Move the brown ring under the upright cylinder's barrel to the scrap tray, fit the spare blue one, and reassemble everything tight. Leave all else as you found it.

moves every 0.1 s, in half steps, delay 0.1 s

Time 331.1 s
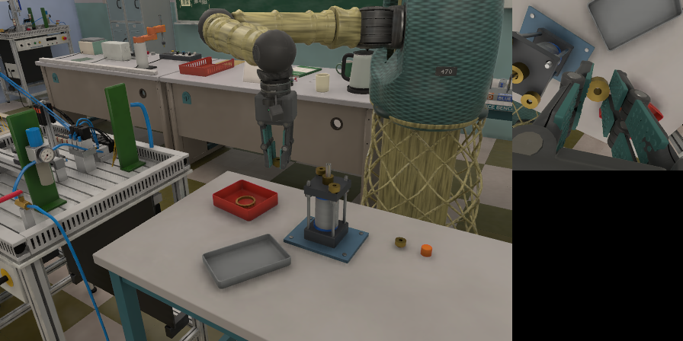C525 R510593470500600500401500513022e469537582

R573466481501424498500e515486459
R552488486501450498500
R532506492500476500500
R517512497
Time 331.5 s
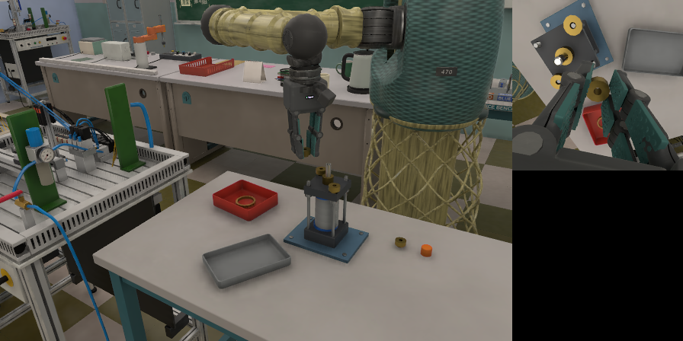C525 R521589467500600500403500474022e471535576

R508512498498498499500
hold
hold
R502498501
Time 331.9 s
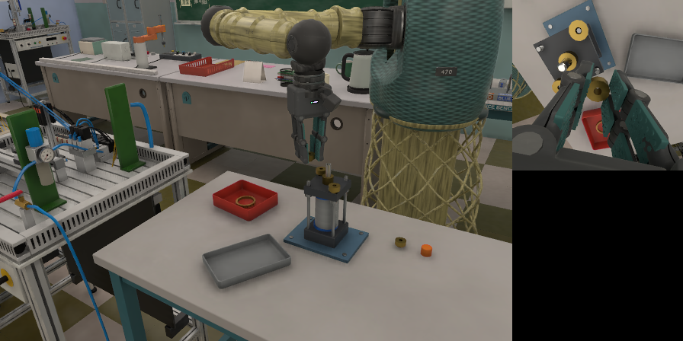C525 R522591466500600500404500472022e472536575

hold
R502500501
R502512501
R502526501
R502536501
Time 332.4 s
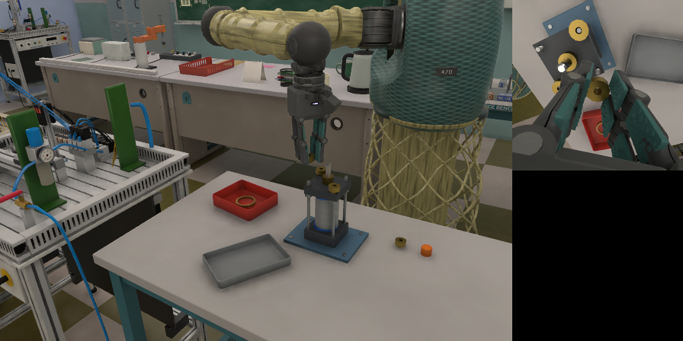C525 R523594467500600500404500472022e472537575

R501540503
R501534503e499520497
R502524501e499518497
R502516501e499504502
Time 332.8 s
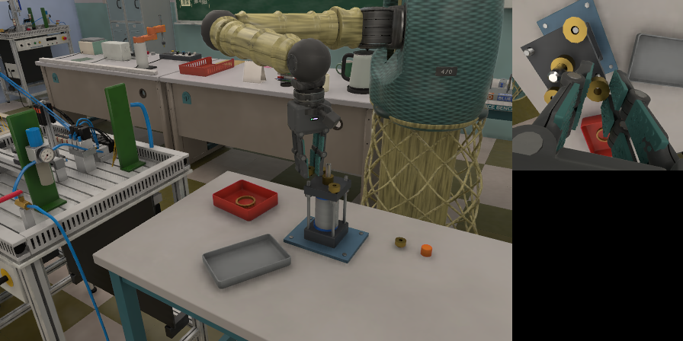C525 R522601467500600500404500472022e471539575

R502510501e500502500
R502508501500504500500
R500510500500510500500
R500510500500524500500
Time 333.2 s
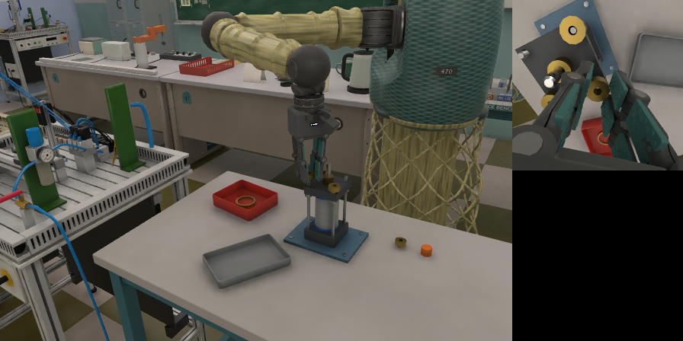C525 R522604467500600500403500474022e471540575

R503508499500540500500
R503508499500562500500e500500500
R503508499502582501500e500502500
R502506501502594501500e500502500
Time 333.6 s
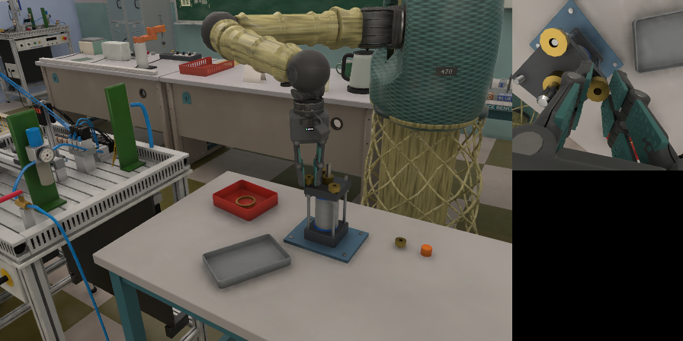C525 R522606467500600500402500520022e471540575

R503502499500600500500
R503502499500600500500e499498502
R503502499500606500500
R503502499500610500500e499502502
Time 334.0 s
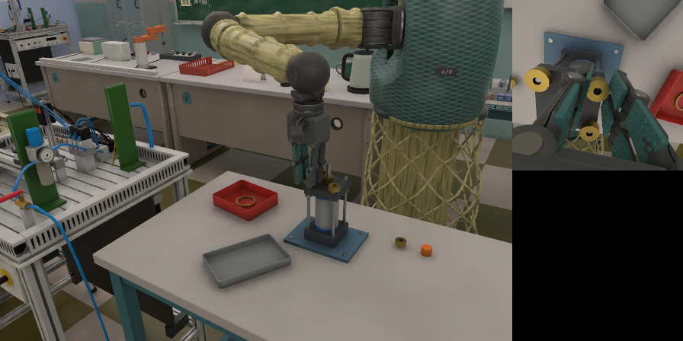C525 R522606467500600500442500581022e471540575

R503502499500604500500
R503502499500600500500e500500500
R503502499500602500500
R503502499500602500500e500500500
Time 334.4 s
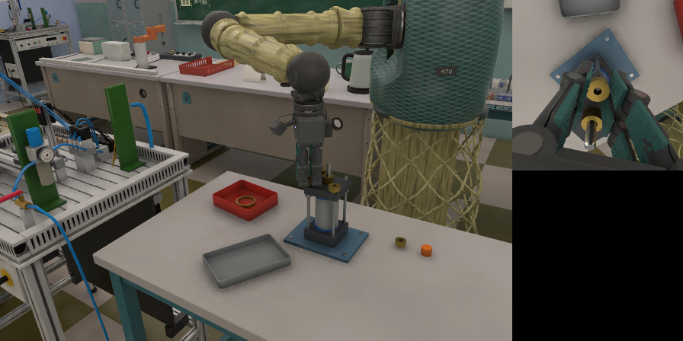C525 R522606467500600500506500600022e471540575

R503502499500600500500
R503502499500600500500e500502500
R503502499500604500500
R503502499500610500500e500500500
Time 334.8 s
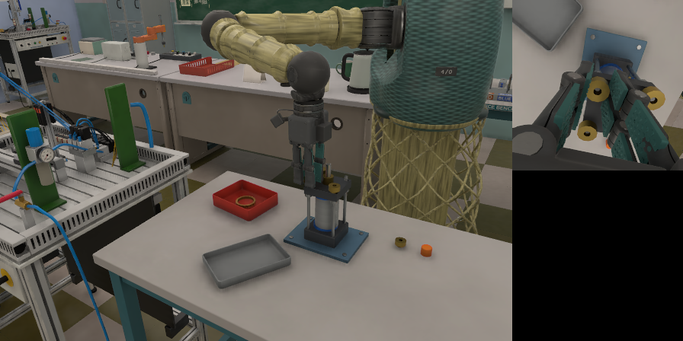C525 R522606467500600500571500570022e471539575

R503502499500604500500
R503502499500602500500e500500500
R503502499500600500500
R503502499500600500500e500500500
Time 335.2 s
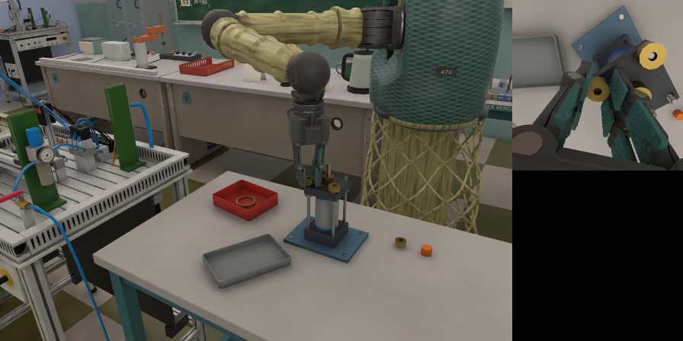C525 R522606467500600500600500499022e472539575

R503502499500602500500
R503502499500600500500e500500500
R503502499500602500500
R503502499500610500500e500502500
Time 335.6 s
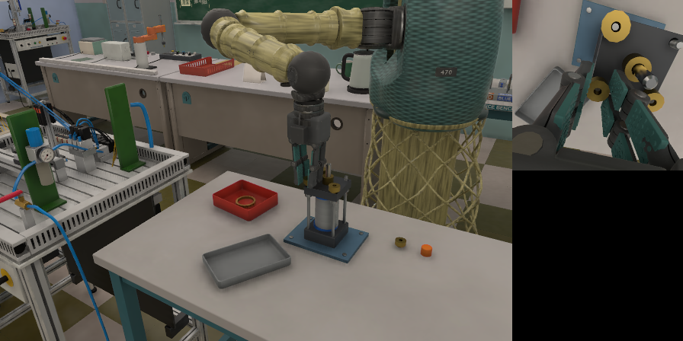C525 R522607467500600500567500425022e472538575

R503502499500608500500
R503502499501602498500e501504496
R503502499501600498500
R503502499500590500500
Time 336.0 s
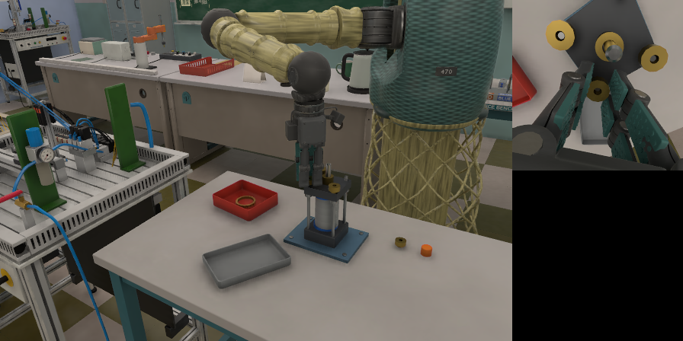C525 R522607467500600500503500400022e472538574

R503502499500574500500e501502498
R503502499501546498500
hold
R503502499500504500500
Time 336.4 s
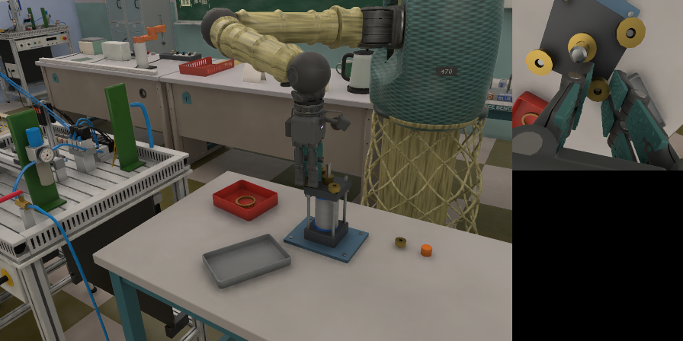C525 R522607467500600500459500409022e472538574

hold
hold
R503502499501498498510
R503502499501498498509
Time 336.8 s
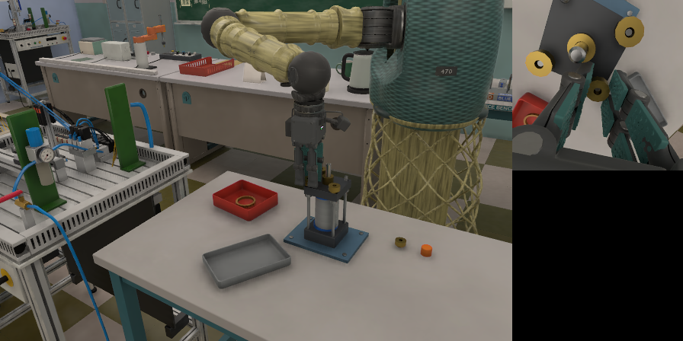C525 R522607467500600500458500409024e472538574

hold
hold
hold
R503488499500494500500
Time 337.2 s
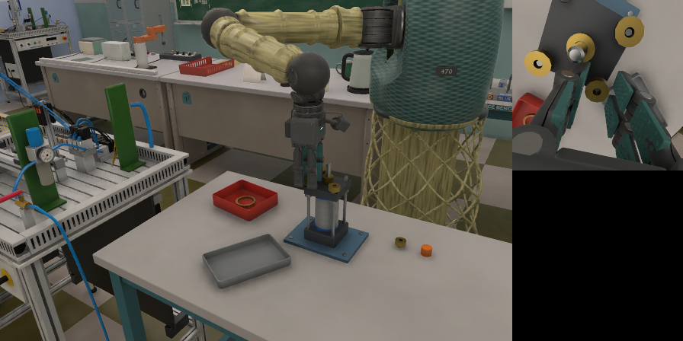C525 R522607467500600500458500409030e472538574

R503474499500488500500
R500470500500470500500
R497478501500446500500e497496508
R493488500498424499500e497504508
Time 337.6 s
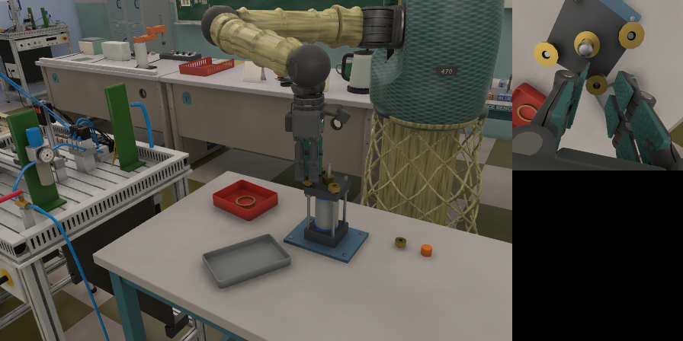C525 R522602467500600500480500402031e472536575

R493496500500410500500e499506502
R496498499500404500500
R501500498500400500500e499500502
R503500499500400500500
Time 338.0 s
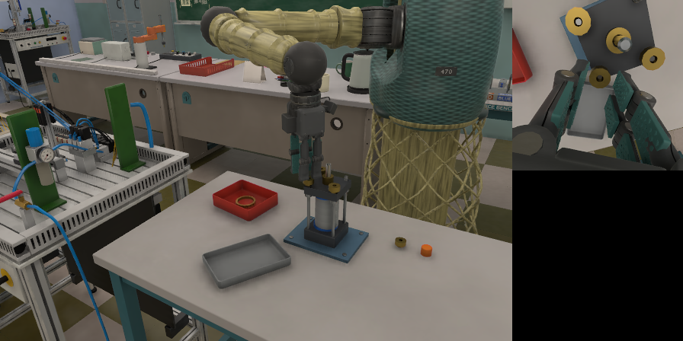C525 R521602467500600500550500413031e471537575

R502498501500400500500e499504502
R500498500500400500500
R502500501500400500500e499504502
R503500499498402499500
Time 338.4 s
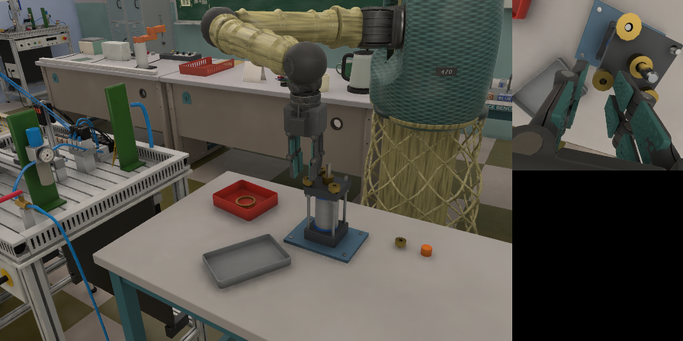C525 R521602467500600500592500462031e471537575

R503500499500400500500e498506503
R500498500500400500500
R500500500500400500500e499504502
R503498499500400500500
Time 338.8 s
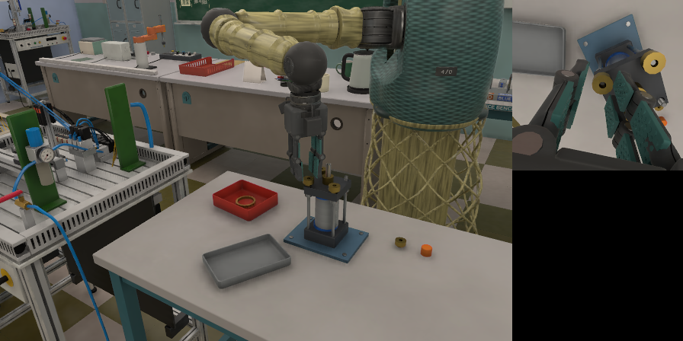C525 R520602467500600500594500535031e471538575

R503500499500400500500e499504502
R503498499498400499500
R502500501498400499500e499506502
R502498501500398500500
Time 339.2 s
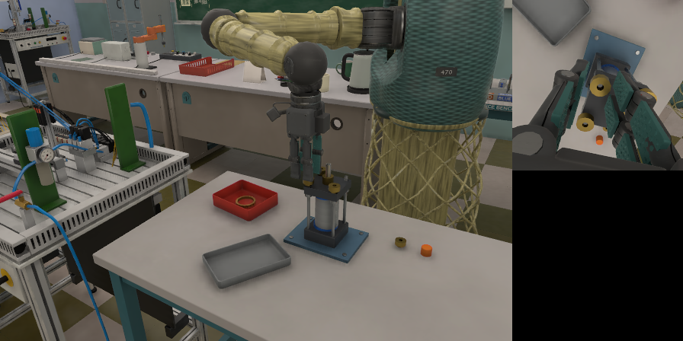C525 R521602467501600500544500590031e471538575

R502500501500400500500e499504502
R501498498500402500500
R500500500500402500500e498506503
R500498500498400499500
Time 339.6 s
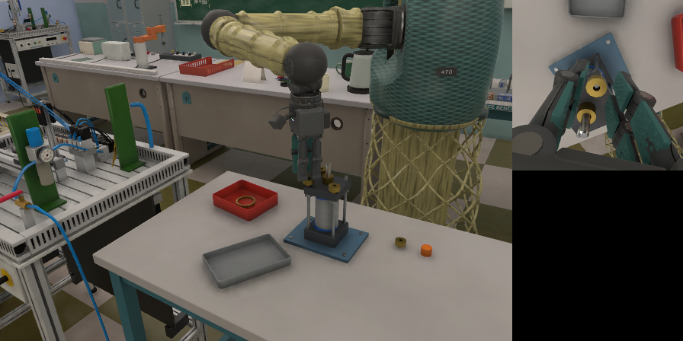C525 R521602467500600500471500596031e471539575

R502500501498400499500e499504502
R504500501499398502500
R506500502499398502500e500502500
R509502501500394500500
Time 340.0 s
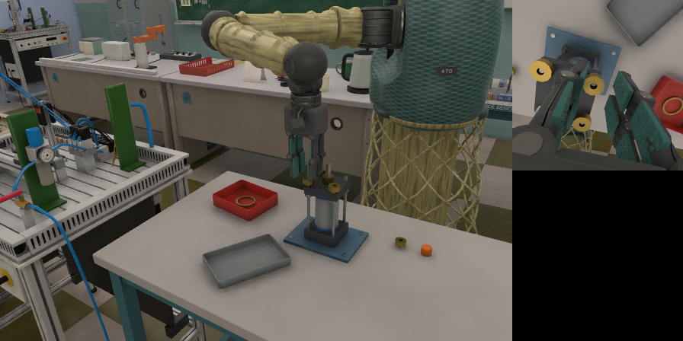C525 R521602467500600500413500550031e471539575

R511506502500396500500e501510496
R509512501500412500500
R503524502500438500500
R500522500500466500500
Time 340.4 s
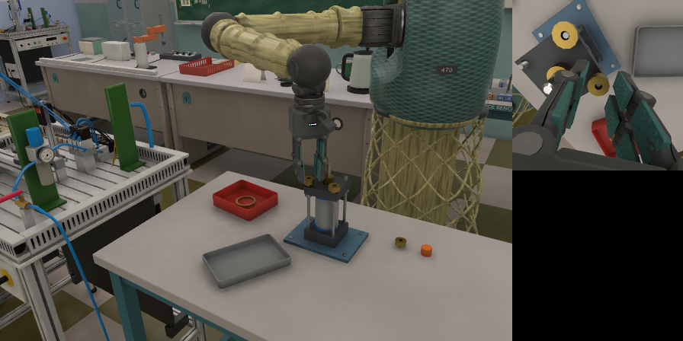C525 R523604467500600500402500482031e471541575

R500512500500488500479
hold
R503500499
hold
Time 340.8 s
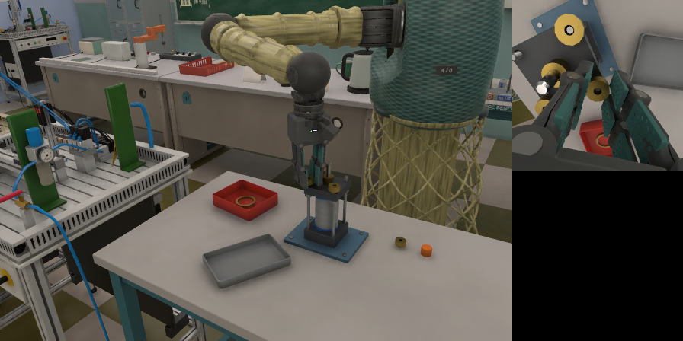C525 R522607467500600500404500472022e471541574

hold
hold
R503500499500530500500
R503500499500562500500
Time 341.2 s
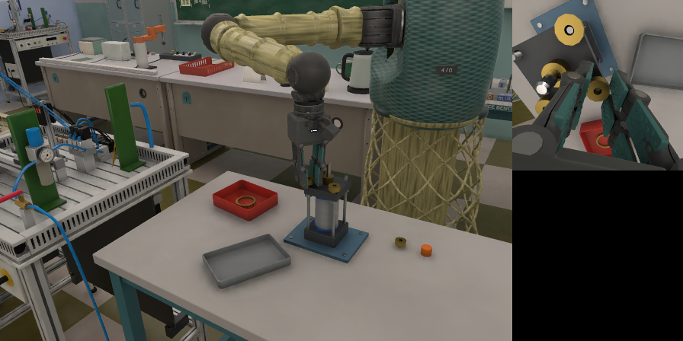C525 R522607467500600500402500481022e471541574

R503500499500582500500e499504502
R503500499500596500500
R503500499500602500500
R503500499500604500500e500500500
